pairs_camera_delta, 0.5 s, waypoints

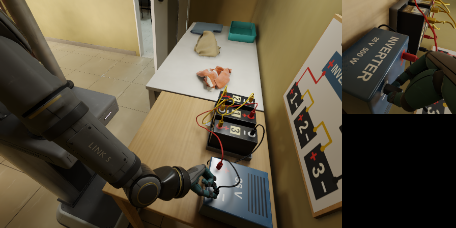R 112 203 426, 69 69 19, 44 -62 65, 1, tips 10 30 104, 13 49 106, 5 38 53. Base. Camera 545, 2 -71 -71

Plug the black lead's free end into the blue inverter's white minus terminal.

position x=+1 y=-2 z=-1 rotation rx=-2.1 ry=-1.3 rz=+1.2 grip=-1 thumb thumb_x=+3 thumb_y=+11 thumb_z=-4 index index_x=+3 index_y=-15 index_z=-5 middle middle_x=+0 middle_y=+0 middle_z=+0 | base forward=+0 left=+0 turn_left=+0.0
